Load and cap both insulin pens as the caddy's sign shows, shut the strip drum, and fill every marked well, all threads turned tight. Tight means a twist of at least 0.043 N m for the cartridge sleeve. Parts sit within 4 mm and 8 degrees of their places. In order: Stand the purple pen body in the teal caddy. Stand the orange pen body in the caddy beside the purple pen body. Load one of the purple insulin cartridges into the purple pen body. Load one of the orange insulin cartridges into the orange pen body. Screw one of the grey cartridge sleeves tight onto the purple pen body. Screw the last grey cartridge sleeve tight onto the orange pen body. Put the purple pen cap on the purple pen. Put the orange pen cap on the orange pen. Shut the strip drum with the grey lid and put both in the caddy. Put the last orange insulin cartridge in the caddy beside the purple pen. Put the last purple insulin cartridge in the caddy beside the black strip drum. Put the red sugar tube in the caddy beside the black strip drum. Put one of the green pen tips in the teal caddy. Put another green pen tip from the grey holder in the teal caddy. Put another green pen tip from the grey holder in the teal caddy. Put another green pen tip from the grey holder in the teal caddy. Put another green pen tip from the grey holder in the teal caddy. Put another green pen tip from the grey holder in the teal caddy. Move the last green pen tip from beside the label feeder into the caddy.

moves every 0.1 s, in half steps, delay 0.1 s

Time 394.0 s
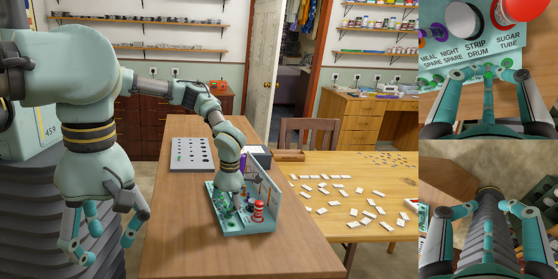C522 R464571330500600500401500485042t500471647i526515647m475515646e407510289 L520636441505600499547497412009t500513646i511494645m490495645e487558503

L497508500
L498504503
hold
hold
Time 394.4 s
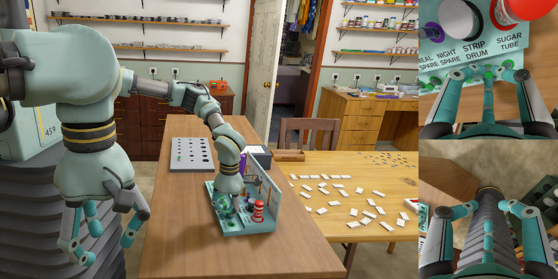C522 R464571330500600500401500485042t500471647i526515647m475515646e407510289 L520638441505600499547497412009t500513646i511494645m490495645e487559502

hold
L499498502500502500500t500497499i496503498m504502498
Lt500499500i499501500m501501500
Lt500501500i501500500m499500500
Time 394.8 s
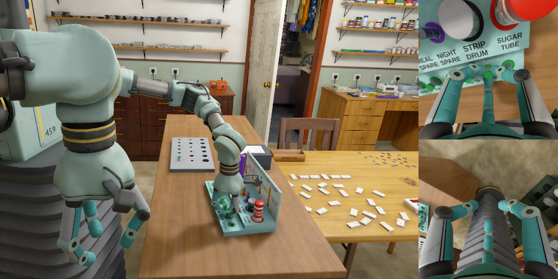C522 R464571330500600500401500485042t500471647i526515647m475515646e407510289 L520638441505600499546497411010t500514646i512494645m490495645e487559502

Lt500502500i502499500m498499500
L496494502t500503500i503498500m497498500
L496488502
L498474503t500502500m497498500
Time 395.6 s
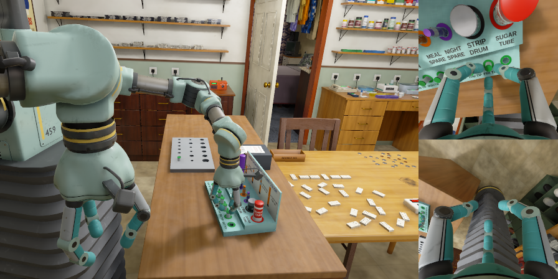C522 R464571330500600500401500485042t500471647i526515647m475515646e407510289 L519629442505600499546497411024t500521646i517491646m482490646e487554505

L472414552i502499500
L462426574t500501500i501499500
L452442592
L444464609
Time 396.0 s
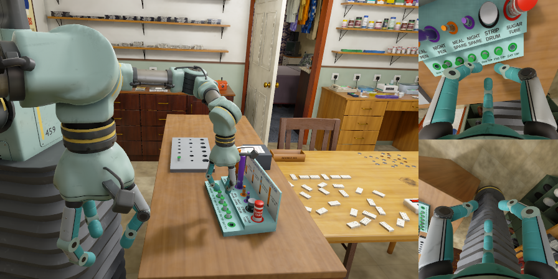C522 R464571330500600500401500485042t500471647i526515647m475515646e407510289 L515618451505600499546497411027t500521646i519490646m481489647e485547513

L438482620500500503500
L436496625
L436504625
L436510625500500503500
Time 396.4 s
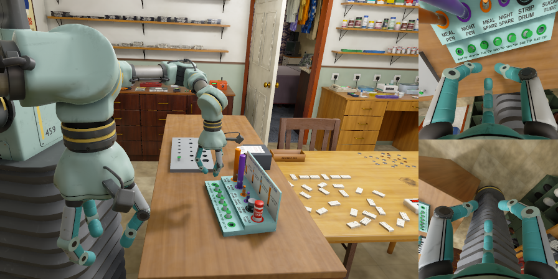C522 R464571330500600500401500485042t500471647i526515647m475515646e407510289 L504615473504600499546497411027t500522646i519489646m481489647e471543537

L436514625502500504500
L436516625
L437516624
L436516623
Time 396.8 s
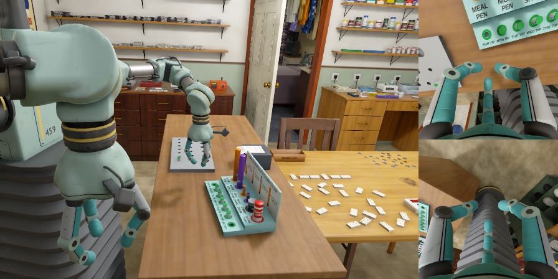C522 R464571331500600500401500485042t500471647i526515647m475515646e407510289 L493618495503600500546498411027t500522646i519489646m481489647e453544553

L436516623502500501500
L436518623500500503500
L436520623
L440528618
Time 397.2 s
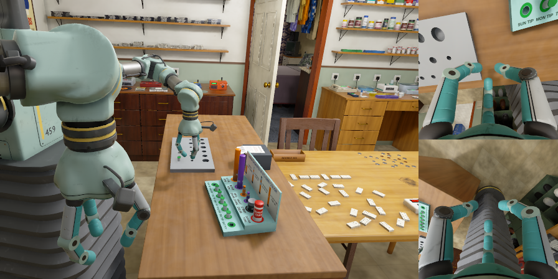C522 R464571331500600500401500485042t500471647i526515647m475515646e407510289 L482621516502600499546499411027t500522646i519489646m481489647e432543564

L443536610502500501500
L451542594
L460540576
L472536554
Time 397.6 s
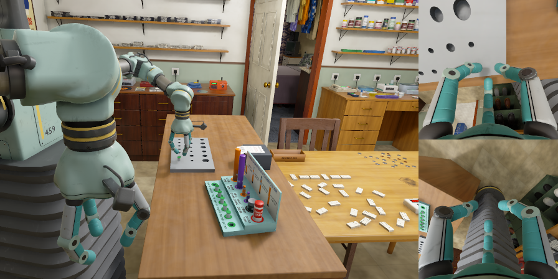C522 R464571331500600500401500485042t500471647i526515647m475515646e407510289 L474628534501600500546499411027t500522646i519489646m481489647e417543568

L480532538
L489520520
hold
hold
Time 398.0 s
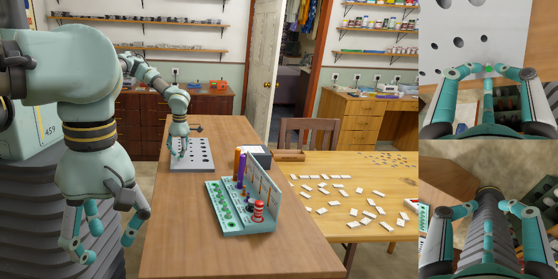C522 R464571331500600500401500485042t500471647i526515647m475515646e407510289 L471633539501600500546500411027t500522646i519489646m481489647e415542569

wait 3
L497496498
L498496496
hold
hold
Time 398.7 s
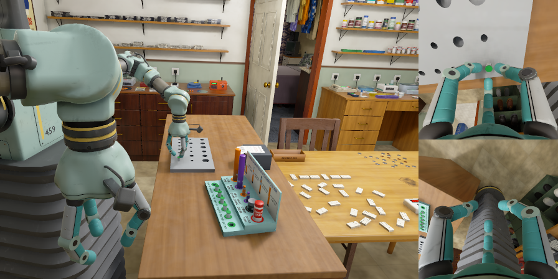C522 R464571331500600500401500485042t500471647i526515647m475515646e407509289 L471632539501600500546500411027t500522646i519489646m481489647e415542569

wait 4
L496506499500500503500
L494514498
L494520498
L497520498t500497500i497502500m503502500
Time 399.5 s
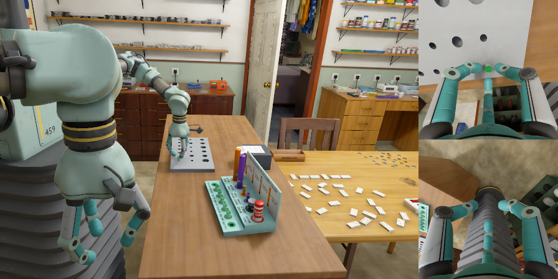C522 R464571331500600500401500485042t500471647i526515647m475515646e407509289 L471634538500600500546500411027t500522646i519489646m481489647e416543568

L498520499t500489500i491505500m509505500
L498518499t500498499i496502498m504502498
L497512500t500499500i498501500m502501500
Lt500499500i499500500m501500500
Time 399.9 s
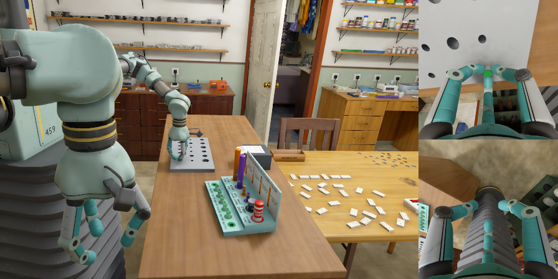C522 R464571331500600500401500485042t500471647i526515647m475515646e407510289 L471638538499600500546500411015t500516646i513493646m487492646e418543568

Lt500495499i495503499m505503499
Lt500492497i491505496m509505496
hold
L498498499t500495498
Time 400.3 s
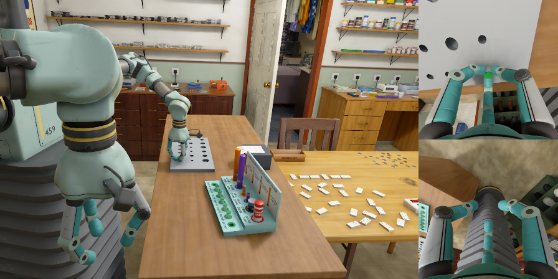C522 R464571331500600500401500485042t500471647i526515647m475515646e407510289 L471638538500600500546500411010t500513645i511494645m489494645e418543568

hold
L498496499
L498482499
L498466499
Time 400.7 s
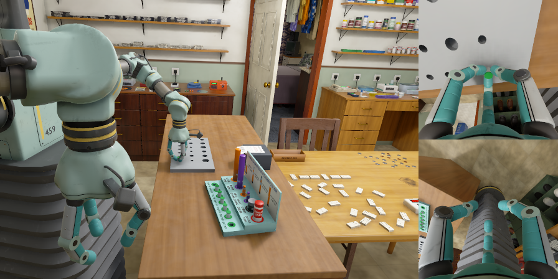C522 R464571331500600500401500485042t500471647i526515647m475515646e407510289 L471638538500600500546500411009t500513645i510494645m489494645e418543568

L499444494
L503428490
L510416475
L517414460
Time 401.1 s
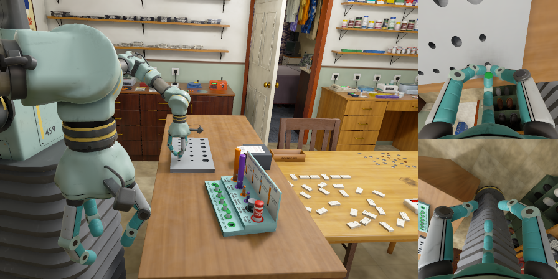C522 R464571331500600500401500485042t500471647i526515647m475515646e407509289 L471629537500600500546500411009t500513645i510494645m489493645e415542569

L527424437
L537442422
L546464404
L550482392e615508468
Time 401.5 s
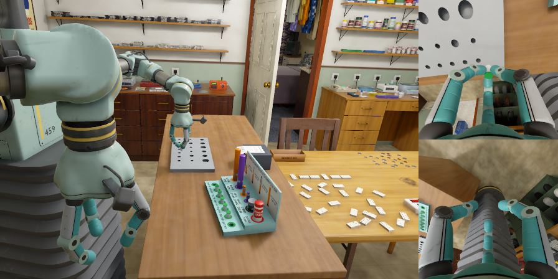C522 R464571331500600500401500485042t500471647i526515647m475515646e407509289 L476617527500600500546500411009t500513645i510494645m489493645e423542567

L554494384e627504456
L555498383500498500500
L555502380
L555502380
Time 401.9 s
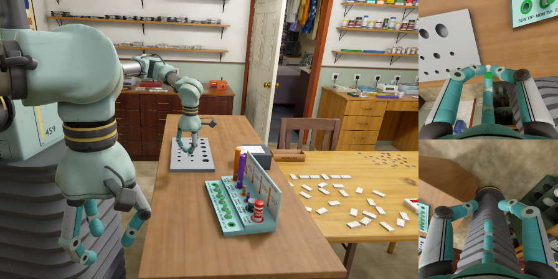C522 R465571331500600500401500485042t500471647i526515647m475515646e407510289 L486616507499600500547501411009t500513645i510494645m489493645e445543558

L555502380
L555502383
L553502381
L553504381
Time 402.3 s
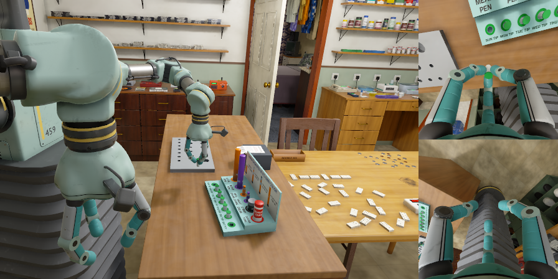C522 R464571331500600500401500485042t500471647i526515647m475515646e407510289 L496617486499600501547501412009t500513645i510494645m489493645e464545544

L553502381
L555502383
L555502383
L555504383
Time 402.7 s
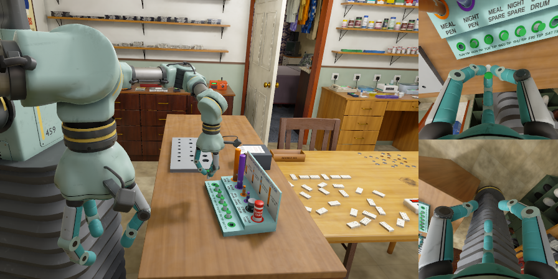C522 R464571330500600500401500485042t500471647i526515647m475515646e407510289 L506618466499600501547501412009t500513645i510494645m489493645e478547526

L555506383
L552510386
L549522396
L542536408
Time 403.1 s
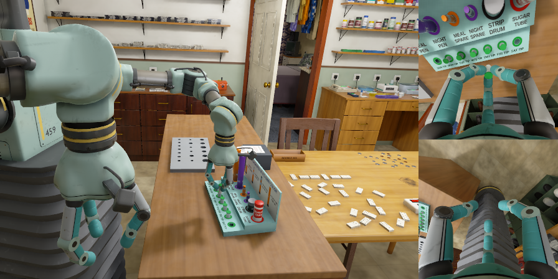C522 R464571330500600500401500485042t500471647i526515647m475515646e407510289 L516620445499600501547501412009t500513645i510494645m489493645e487549506

L534546428
L525548446
L516546467
L508540483
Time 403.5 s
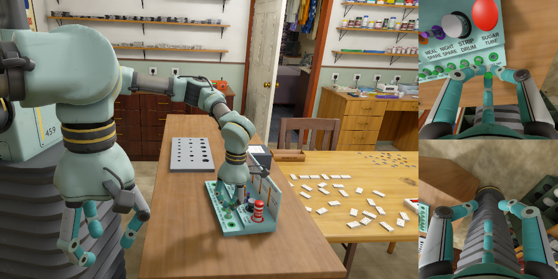C522 R464571330500600500401500485042t500471647i526515647m475515646e407510289 L522628433499600501547501412009t500513645i510494645m489493645e490555493

L501526496
hold
hold
hold
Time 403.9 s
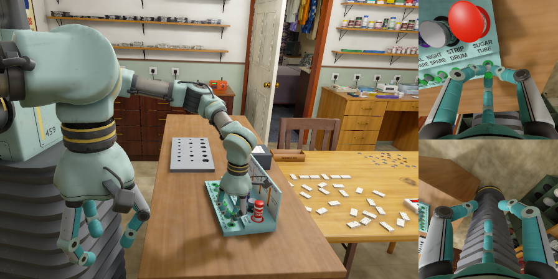C522 R464571330500600500401500485042t500471647i526515647m475515646e407510289 L523632431500600500547501412009t500513645i510494645m489493645e490557491

hold
hold
L498498503
L498498506
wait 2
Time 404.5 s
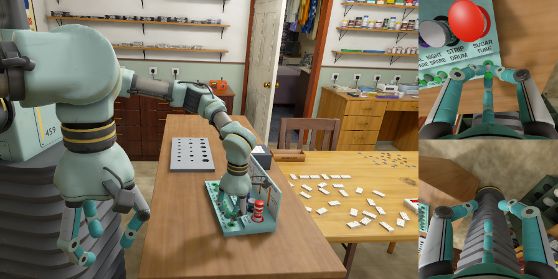C522 R464571330500600500401500485042t500471647i526515647m475515646e407510289 L523632431500600500547500412009t500513645i510494645m489493645e490557492

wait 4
Lm505504497
hold
hold
L496500502
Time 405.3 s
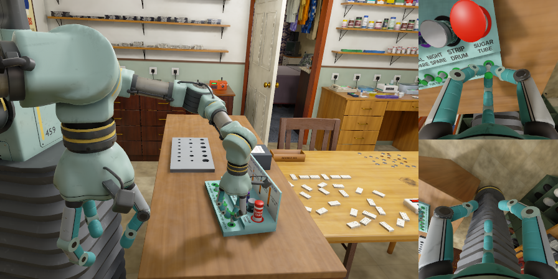C522 R464571330500600500401500485042t500471647i526515647m475515646e407510289 L523632431500600500547501412009t500513645i510494645m489494645e490557492

L496504502497500500500
L494510501
L496512502
L496512502
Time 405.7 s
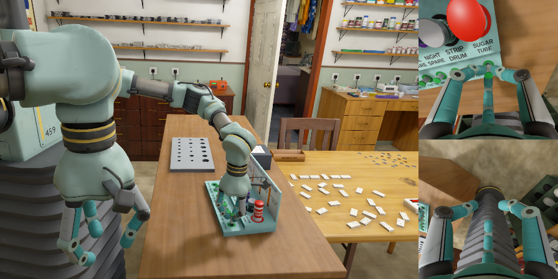C522 R464571330500600500401500485042t500471647i526515647m475515646e407510289 L522634431499600499547500412009t500513645i510494645m489494645e489558492

L498510503
L498512503
L498512503
L499512502
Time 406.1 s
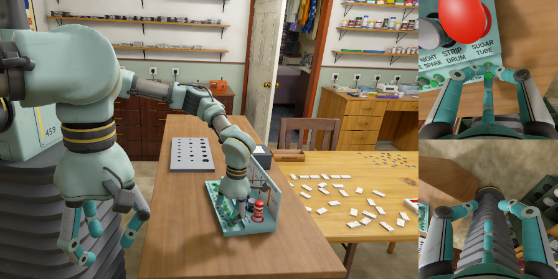C522 R464571330500600500401500485042t500471647i526515647m475515646e407510289 L522636431499600499547500412009t500513645i510494645m489494645e489559492

L499510502
hold
hold
L498498503
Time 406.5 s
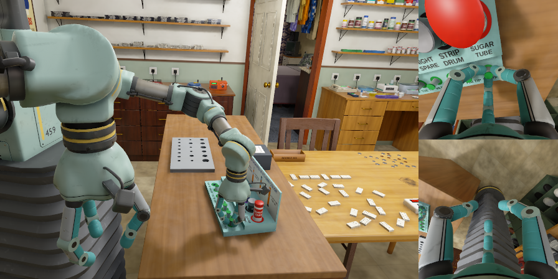C522 R464571330500600500401500485042t500471647i526515647m475515646e407510289 L522638431499600499547500412009t500513645i510494645m489494645e489561491

hold
hold
Lt500497499i497502499m503502499
L499498502498502499500t500499500i499500500m501500500
Lt500501500i501499500m499499500
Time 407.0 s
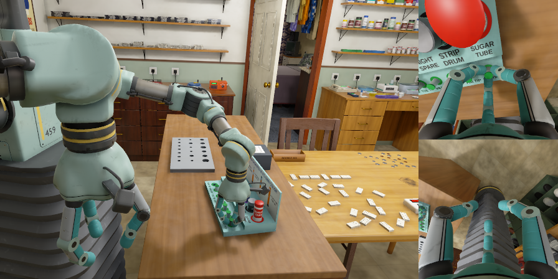C522 R464571330500600500401500485042t500471647i526515647m475515646e407510289 L522638431499600499547499412010t500513646i511494646m489493646e489561492

Lt500503500i502499500m498499500
L498494503t500504500i503499500m497499500
L498488503
L496474505t500502500i503498500m497499500
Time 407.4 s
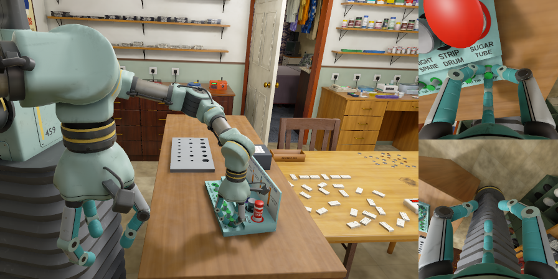C522 R464571330500600500401500485042t500471647i526515647m475515646e407510289 L522638431500600499546499411016t500517646i513492646m486492646e489561492

L494462508t500504500i505497500m496497500
L485448519t500512501i512493501m489493501
L477438533t500520501i518490501m482489501
L465430551t500525501i523487501m477487501
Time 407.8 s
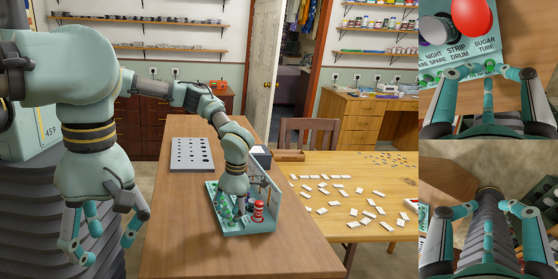C522 R464571330500600500401500485042t500471647i526515647m475515646e407510289 L521630434500600499546499411040t500529647i524486647m476486647e489556496

L455428566t500527500i524486500m475486500
L443434585t500527500i525486500m475486500
L434444599t500526499i525486499m475486499
L427456608t500523499i522487499m478487499
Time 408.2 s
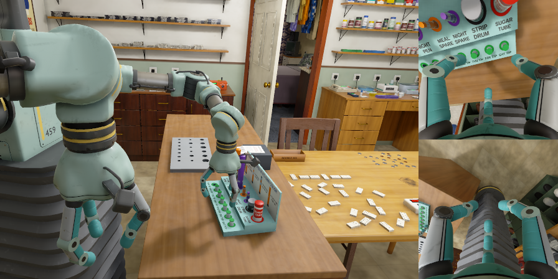C522 R464571330500600500401500485042t500471647i526515647m475515646e407510289 L513620444500600498546498411099t500559647i549472647m450471648e487550507

L424464611
L423466613t500508500
L424468611
L433470600
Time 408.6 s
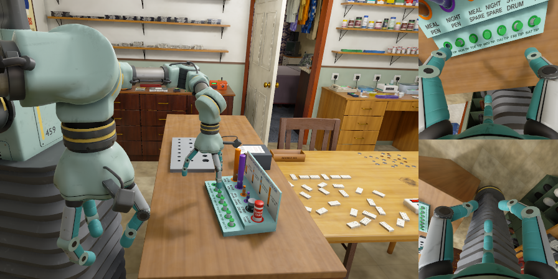C522 R464571330500600500401500485042t500471647i526515647m475515646e407510289 L501614463500600498546498411139t500578647i567461646m433461647e478545527

L442474586
L455480566
L465486547
L479490527
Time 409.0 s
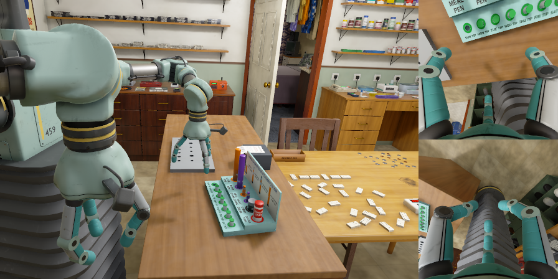C522 R464571331500600500401500485042t500471647i526515647m475515646e407510289 L491610479500600498546498411140t500578647i567461646m432461647e464542544

L490494513
hold
hold
hold
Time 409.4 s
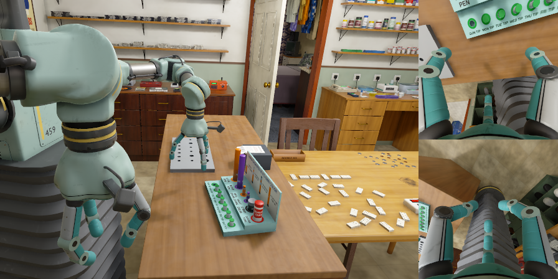C522 R464571330500600500401500485042t500471647i526515647m475515646e407510289 L490609480500600499546499411140t500578647i567461646m432461647e462542545

hold
hold
L498498499
hold
hold
L498498499
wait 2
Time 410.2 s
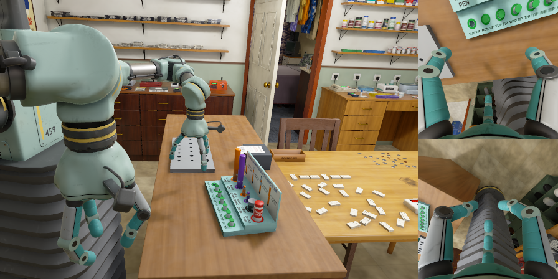C522 R464571330500600500401500485042t500471647i526515647m475515646e407510289 L490609480500600499546499411140t500578647i567461646m432461647e463542545

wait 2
L496498499499500502500
L491500495495500503500
L486502492491500505500
L483504486484500508500e491504508
L477504481477500510500e487502510
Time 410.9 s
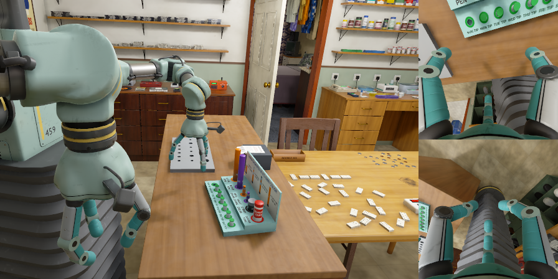C522 R464571330500600500401500485042t500471647i526515647m475515646e407510289 L489610479498600495546497411140t500578647i567461646m432461647e462543546

L473504476473498512500e482502516
L470502471467496512500e478506518
L470498464462494513500e474504523
L471490459456490514500e470504525
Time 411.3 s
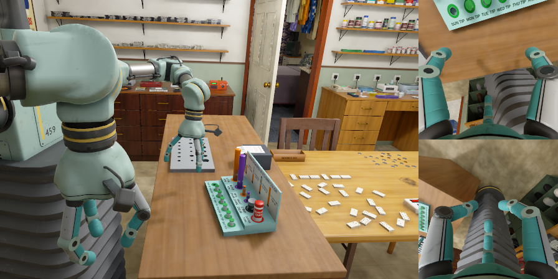C522 R464571330500600500401500485042t500471647i526515647m475515646e407510289 L484611474491597479548486413140t500578647i567461646m432461647e458543549

L476482456452484515500e467506525
L483474454448478515500e463508527
L493464454443472514500e460506527
L505458458442464512500e458506528
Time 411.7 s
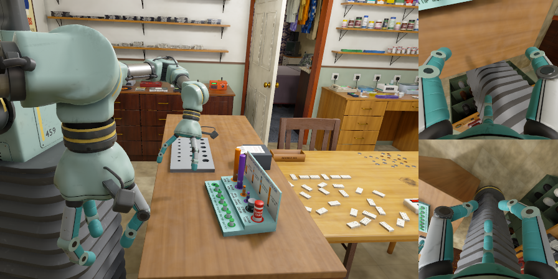C522 R464570330500600500401500485042t500471647i526515647m475515646e407509289 L481607465487586451558467425140t500578647i567461646m432461647e452544554

L520452465441458510500e451512530
L537444476443450508500e453508527
L555440492444442506500e448506527
L570444512447434506500e448502527
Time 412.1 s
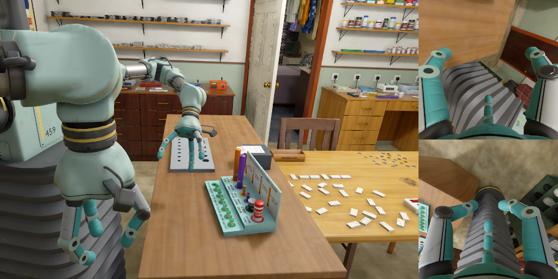C522 R464570331501600500401501485042t500471647i526515647m475515646e407509289 L485598458498564423575450457140t500578647i567461646m432461647e443545559

L582448535452428505500e446500526
L590456557458424505500e449498523
L595464580463420504500e447498522
L593476605469416506500
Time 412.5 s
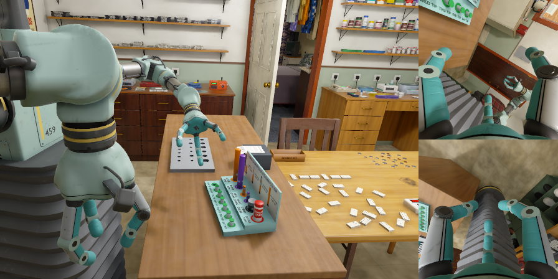C522 R464571331500600500401500485042t500471647i526515647m475515646e407510289 L501590464532541415585448507140t500578647i567461646m432461647e433545563

L585490624475416509500
L573504640483416509500
L558514648487418510500
L541524655493420512500
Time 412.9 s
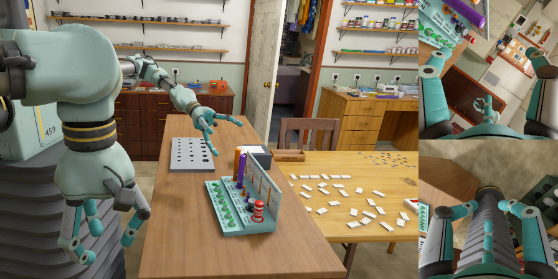C522 R464571331500600500401500485042t500471647i526515647m475515646e407510289 L517588486569532435572456554140t500578647i567461646m432461647e424544567

L525530655499426514500
L509536650500432516500
L495536642503438515500
L483536627505444517500
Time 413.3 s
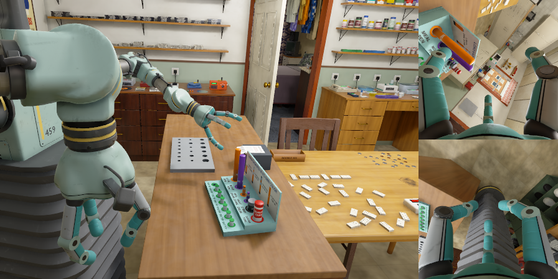C522 R464571331500600500401500485042t500471647i526515647m475515646e407510289 L522594514587538469546462581140t500578647i567461646m432461647e416542568

L476532611506452515500
L474528594506460515500
L473524576504468511500
L478518557504476508500
